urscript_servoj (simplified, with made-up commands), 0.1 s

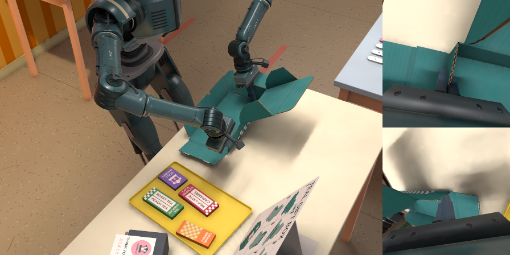R joints 84 52 -106 86 -62 56 -162, 492 -218 78, -1 50 -87, 4 -87 -50, 0. L joints 89 29 -126 114 49 -61 105, 420 115 18, 36 1 -93, 4 -100 0, 3. Torso joints 377. Base. Camera 1030 -1201 1179, -42 61 -68, 84 55 -3
right: servoj([1.4655, 0.9125, -1.8487, 1.4941, -1.0786, 0.9783, -2.8338])
right: rq_move(255)
left: servoj([1.5583, 0.4978, -2.1959, 1.9866, 0.8553, -1.0613, 1.8317])
left: rq_move(249)
set_torso([0.377])
set_base([0.000, 0.000, 0.0000])

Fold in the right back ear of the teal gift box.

right: servoj([1.4328, 0.8336, -1.8473, 1.4572, -1.0948, 0.9380, -2.7983])
left: servoj([1.5429, 0.4930, -2.2030, 1.9592, 0.8763, -1.0354, 1.8081])
left: rq_move(255)
